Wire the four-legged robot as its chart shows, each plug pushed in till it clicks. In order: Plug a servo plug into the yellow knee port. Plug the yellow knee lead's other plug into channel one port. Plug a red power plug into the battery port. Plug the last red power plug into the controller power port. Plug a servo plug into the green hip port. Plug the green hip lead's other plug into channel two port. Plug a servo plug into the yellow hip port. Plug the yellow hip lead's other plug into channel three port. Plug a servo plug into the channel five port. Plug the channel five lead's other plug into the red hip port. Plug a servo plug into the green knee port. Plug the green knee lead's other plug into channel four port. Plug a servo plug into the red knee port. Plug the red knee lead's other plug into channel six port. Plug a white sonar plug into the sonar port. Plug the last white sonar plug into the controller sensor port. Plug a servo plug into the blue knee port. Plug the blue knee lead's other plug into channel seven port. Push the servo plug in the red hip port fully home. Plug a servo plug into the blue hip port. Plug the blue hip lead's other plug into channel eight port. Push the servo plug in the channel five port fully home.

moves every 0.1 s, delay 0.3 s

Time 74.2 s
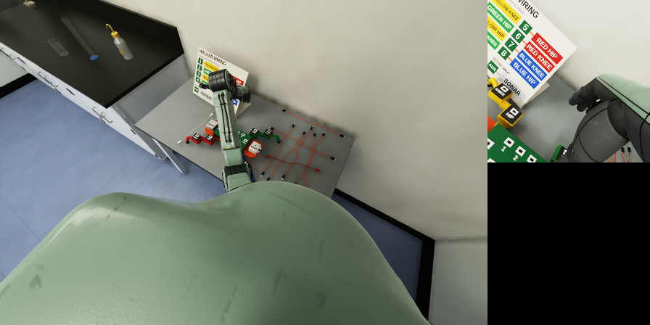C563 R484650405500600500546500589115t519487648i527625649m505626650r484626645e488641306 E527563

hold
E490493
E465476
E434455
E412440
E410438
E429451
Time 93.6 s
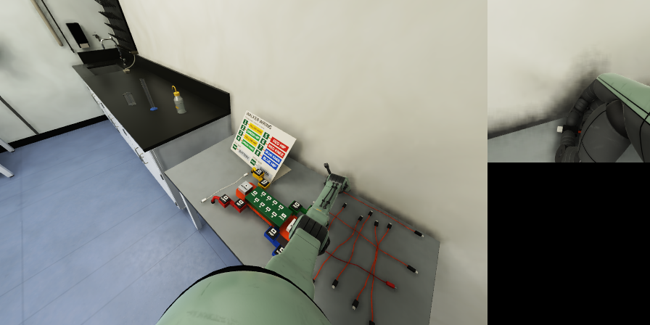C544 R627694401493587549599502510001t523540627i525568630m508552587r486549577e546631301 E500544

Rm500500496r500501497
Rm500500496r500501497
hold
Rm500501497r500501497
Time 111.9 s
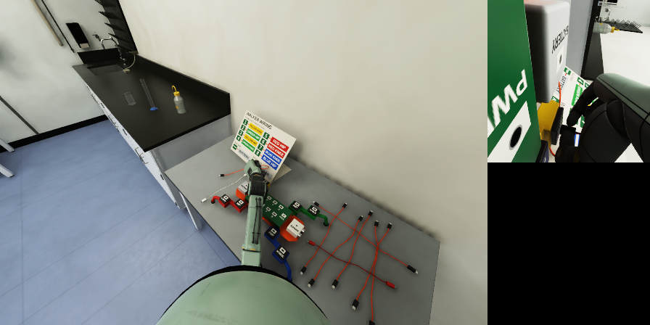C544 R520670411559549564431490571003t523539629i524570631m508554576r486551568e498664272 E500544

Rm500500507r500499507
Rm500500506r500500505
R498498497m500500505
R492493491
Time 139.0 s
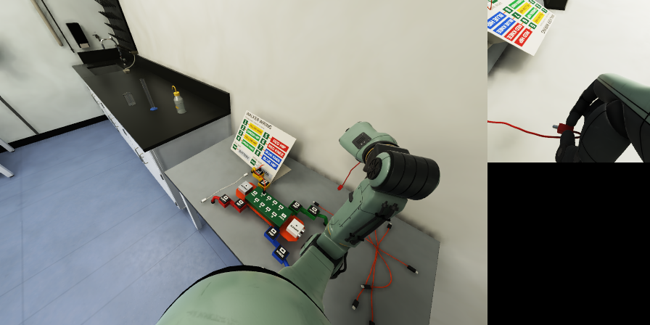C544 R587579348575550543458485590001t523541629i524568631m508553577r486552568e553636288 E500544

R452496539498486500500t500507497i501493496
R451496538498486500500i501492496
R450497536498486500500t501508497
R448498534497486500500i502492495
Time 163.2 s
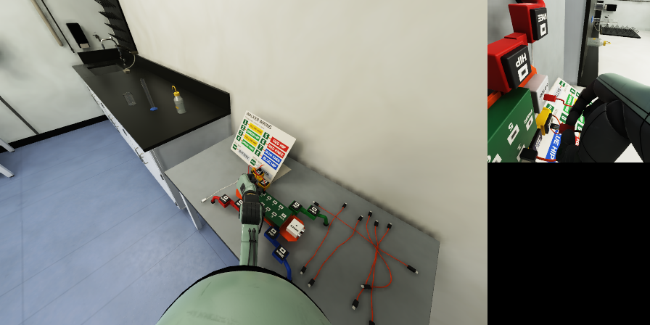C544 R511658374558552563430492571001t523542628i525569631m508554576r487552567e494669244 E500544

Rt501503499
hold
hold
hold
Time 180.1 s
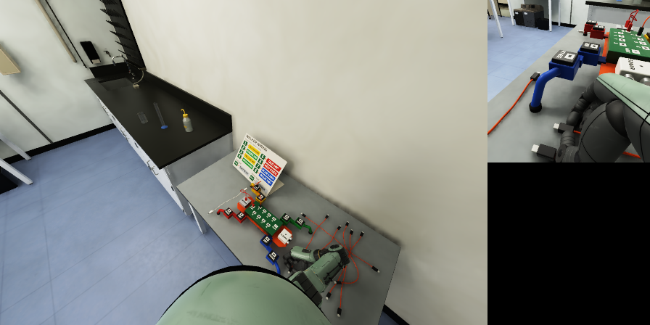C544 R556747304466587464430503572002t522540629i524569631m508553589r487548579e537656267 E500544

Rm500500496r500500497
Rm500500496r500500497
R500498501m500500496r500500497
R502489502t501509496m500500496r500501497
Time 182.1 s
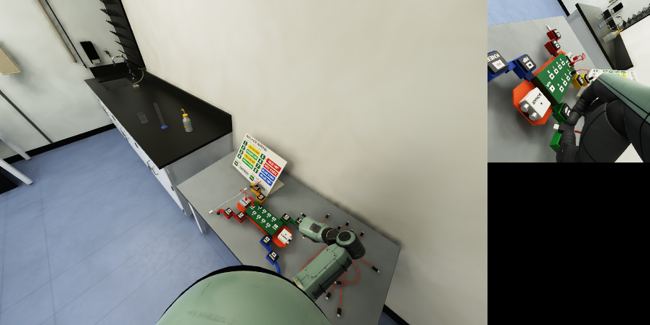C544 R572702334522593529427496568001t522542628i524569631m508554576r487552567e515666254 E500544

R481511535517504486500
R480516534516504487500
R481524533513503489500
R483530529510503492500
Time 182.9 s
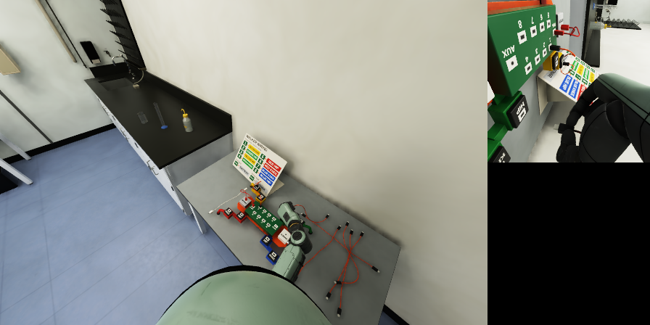C544 R562707368559552561431493572000t522542628i524569631m508554576r487552567e498669246 E500544

R500500500t500504498i501495497
Rt500503499i501496498m500500501r500500501
Rr500499501
R500502499
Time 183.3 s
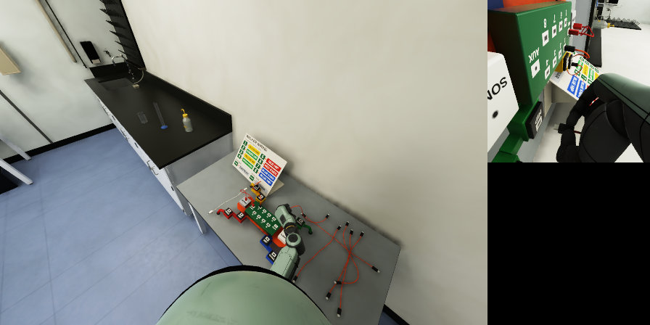C544 R561715369560551562431492572001t522542628i524569631m508554576r487552567e498669246 E500544

R499507497501500500500m500500501r500499501
R499512496502501500500
R499511497
R500508499
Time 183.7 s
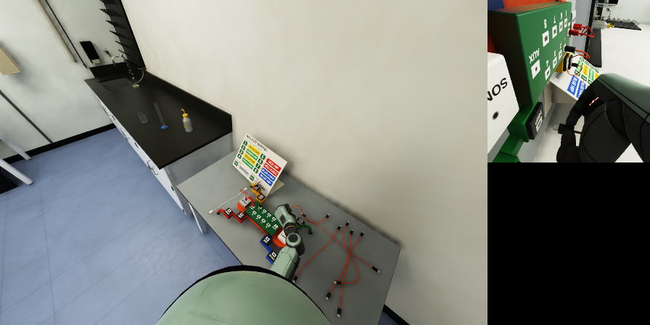C544 R561715369559551562431492572001t522541629i525569631m508554577r487551568e499669246 E500544

R500505500
R500504500
R500503500
R500502500
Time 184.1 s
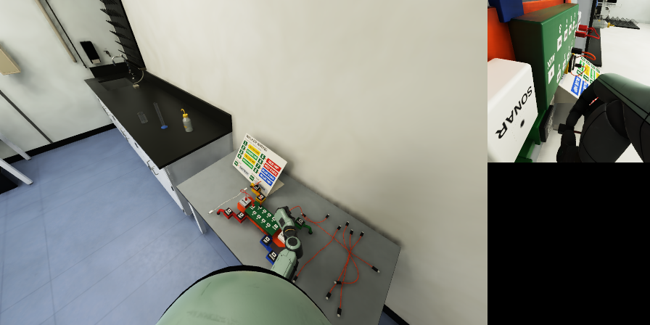C544 R561720368560550563432491573001t522541629i525569631m508554577r487551569e498669246 E500544

R500502500
R500502500
R500502500
hold
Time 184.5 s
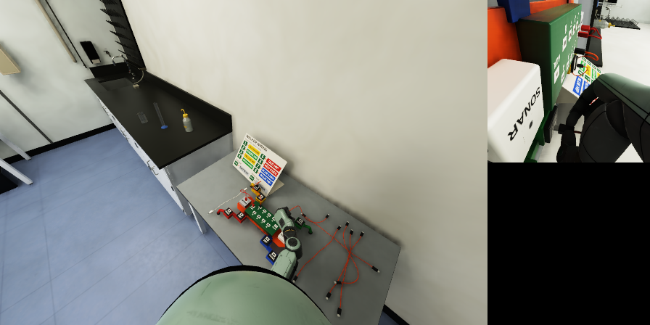C544 R561721368560550563432491573001t522541629i525569631m508554577r487551569e499669246 E500544

Rt502505498i501495497r500501499
Rt502506498i501494497m500500499
Rt502508497i501492496
R500503500t502512494i502488493
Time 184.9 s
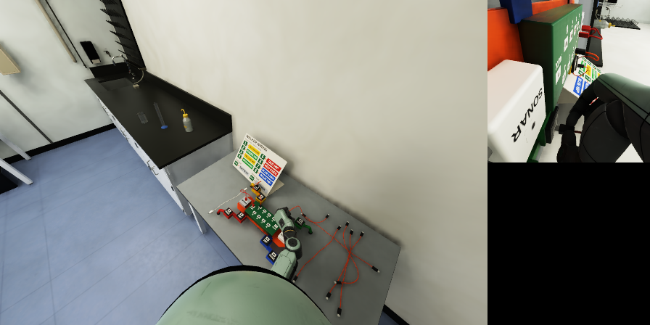C544 R561722368560550563432491573001t521541628i525569631m508554577r487551569e499669247 E500544

R500505501t503514493i503486492
R500507501
R501508500i502485492
R501508500t503514494
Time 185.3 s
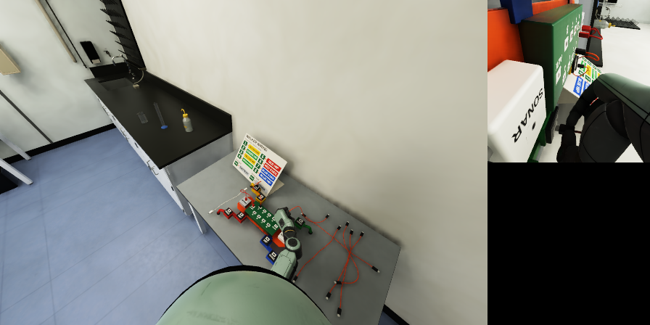C544 R561722368560550563432491573001t521542628i524569631m508554576r487552568e499669247 E500544

R501507500
hold
hold
R501504501
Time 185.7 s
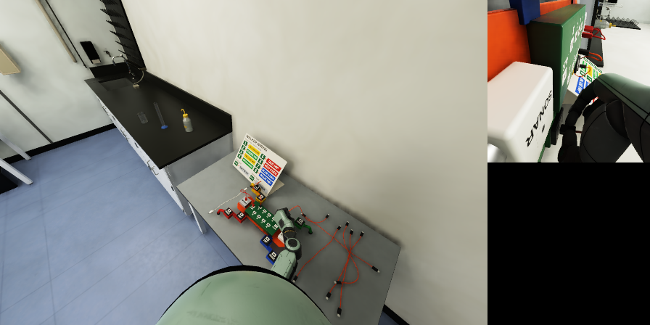C544 R561724368560550563432491573000t520542628i525568631m508554576r487552568e499669247 E500544

R500501501
R499498500
hold
Rt505513494i503487492m500500499r500500499
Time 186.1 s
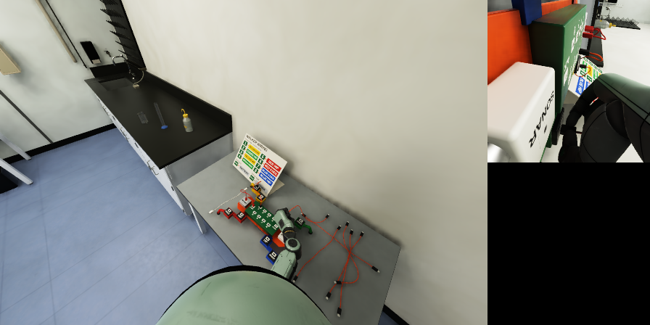C544 R561724369560550563432491573000t520542628i525568631m508554576r487552568e499669248 E500544

Rt504508496i501491495
R500499500t503506497i500493496
Rt502505498i500494497
Rt501503499i501498499
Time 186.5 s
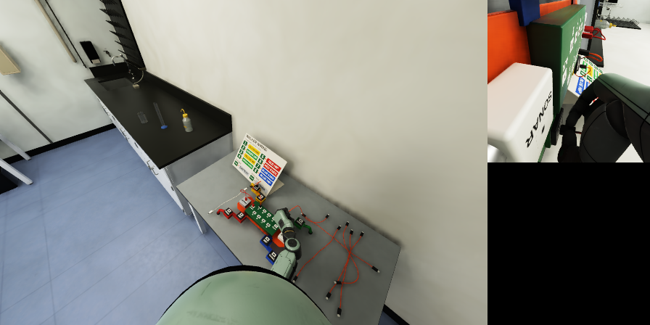C544 R561723368560550563432491573000t521542628i526568631m508554576r487552568e499669247 E500544

Rt500501500i502500500
Rt499500500i501501500
Rt500499500i501501500
Ri500501500
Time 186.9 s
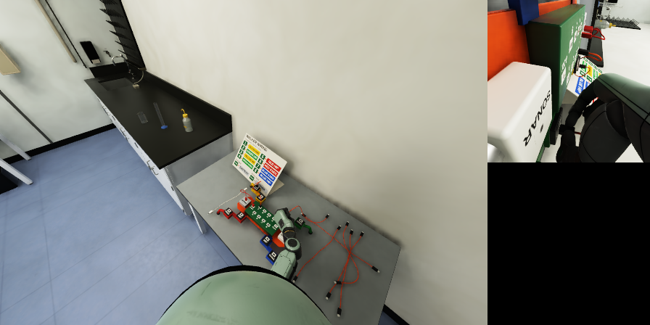C544 R561723368560550563432491573001t522541629i526568631m508554575r487552567e499669247 E500544

Rt500497500i500503500
Rt500492501i499509499m500499504r500499504
Rt501492500i498509499m500498508r500498506
Rt501496500m500498509r500499507
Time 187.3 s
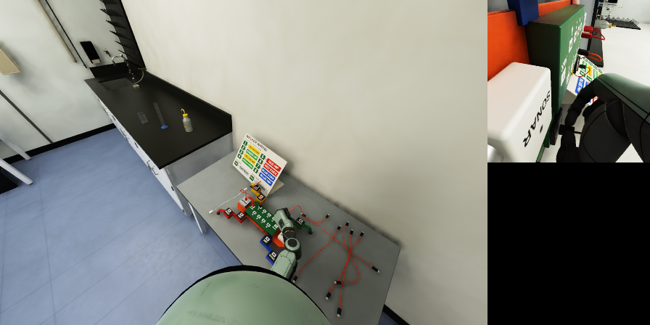C544 R561723368560550563432491573003t522540629i527569632m508554575r487552567e499669247 E500544

Rt501501500i498501500m500500507r500499507
Rt500502500m500501506r500499506
R499499499
R493494493m500500503r500499502
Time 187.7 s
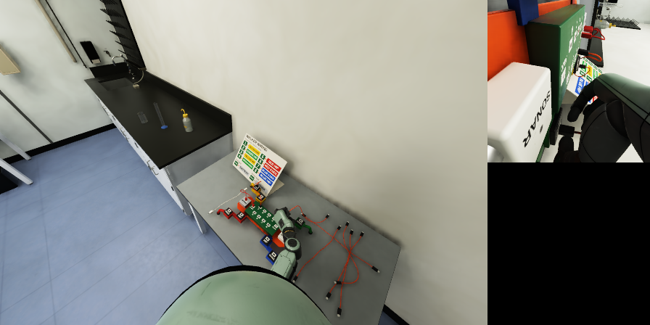C544 R561723368560550563432491573014t522532629i525579631m508552583r487550573e499669247 E500544

R488488487500500501500
R487479486499501505500r500500501
R490471489497502510500
R496472494495503514500
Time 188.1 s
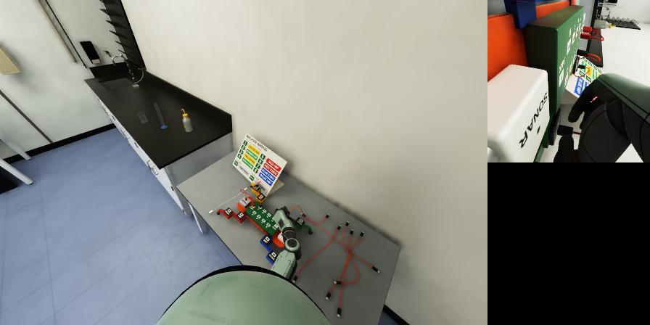C544 R559722367560550563432491573012t522534629i524578631m508553589r487549579e497669245 E500544

R503477498494504517500
R509479501493506519500
R515483503491508521500
R520485504489510522500
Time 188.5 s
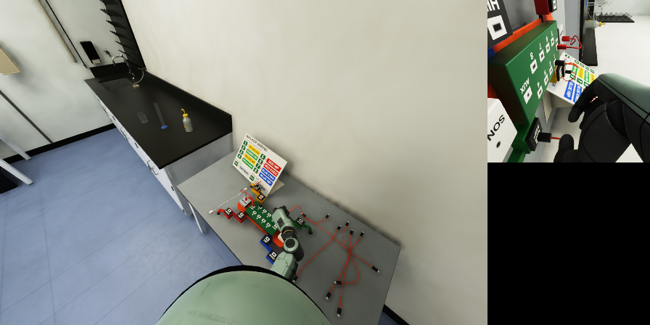C544 R555712362554560559436485575011t522534629i524578631m508552589r487549580e494669240 E500544

R523488505488513522500
R525491506487515523500
R524494507487517522500
R524494506488519520500
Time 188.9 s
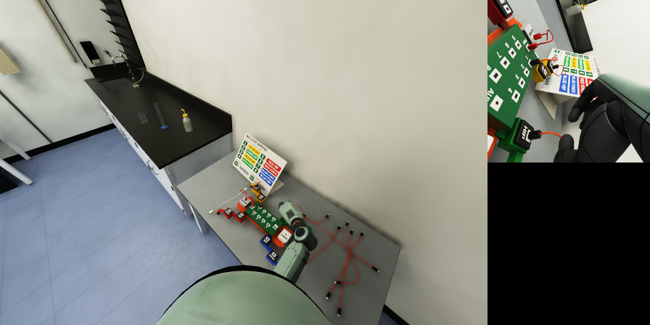C544 R560705362538581544451477584011t522534629i524578631m508552589r487549580e501669248 E500544

R522495505488521519500
R521495505488522517500
R520496505489524515500
R520496504490525513500
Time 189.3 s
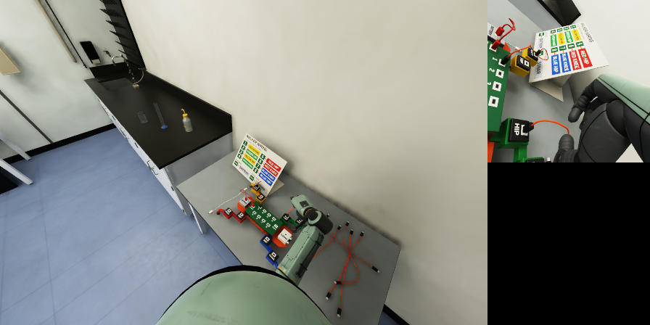C544 R570703363516597521482482597011t522534629i524578631m508552590r487549580e513666261 E500544

R519496504490526512500
R519496504491527510500
R519496503493528508500
R518496503494529507500
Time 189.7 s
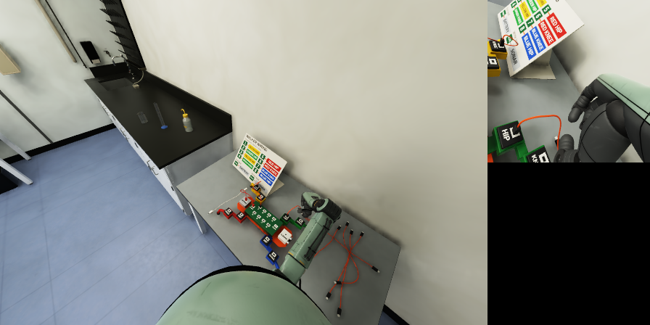C544 R578701364495600502520499598011t522534629i524578631m508552590r487549580e522661271 E500544

R517497504495529505500
R516497503495529503500
R517497503497530502500
R517497503498530501500
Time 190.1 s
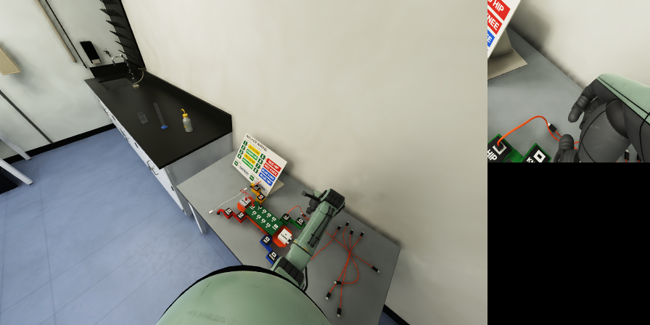C544 R586699365479598496558516580011t522534629i524578631m508552590r487549580e528656278 E500544

R516496503499530499500
R516497503501530498500
R516497504502530496500
R516497504503530495500
